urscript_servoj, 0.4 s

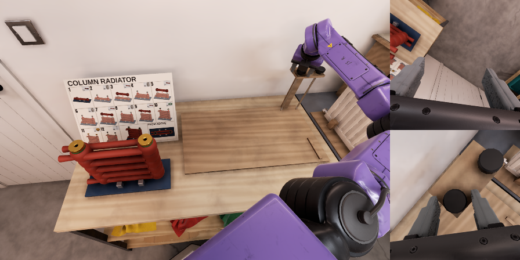R joints 116 96 74 80 33 94 23, 422 -759 265, 21 -49 -85, -92 -39 0, 52. L joints 169 1 -19 86 33 -100 12, 469 372 460, 0 0 -100, 0 100 0, 94. Torso joints 835. Base. Head -33 52. Camera 114 -42 695, 52 -34 -79, -54 -84 0
servoj([2.0184, 1.6834, 1.2962, 1.3997, 0.5699, 1.6430, 0.3980]) # right
rq_move(115) # right
servoj([2.9556, 0.0260, -0.3296, 1.5078, 0.5728, -1.7436, 0.2038]) # left
rq_move(0) # left
set_torso([0.835])
set_base([0.000, 0.000, 0.0000])
set_head([-0.5745, 0.9021])

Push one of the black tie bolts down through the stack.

servoj([2.0167, 1.6799, 1.2922, 1.3954, 0.5702, 1.6409, 0.4085]) # right
rq_move(173) # right
set_base([0.000, 0.000, 0.0003])
set_head([-0.5720, 0.9015])
